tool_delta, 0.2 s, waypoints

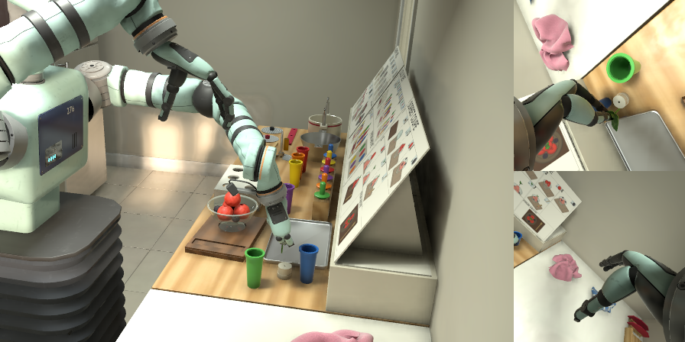R -84 235 812, 0 100 0, 98 0 -19, 81, tips 13 -10 103, 18 89 104, 3 90 105. L 81 600 1119, 24 78 58, -33 -50 80, 0, tips 12 -32 105, 14 -43 105, 5 -37 60. Base. Camera 697, 1 36 93, 100 -3 0

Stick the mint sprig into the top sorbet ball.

R500501500500500500500 L501525499491513481500t500497499i500503499m500500500 B500500500
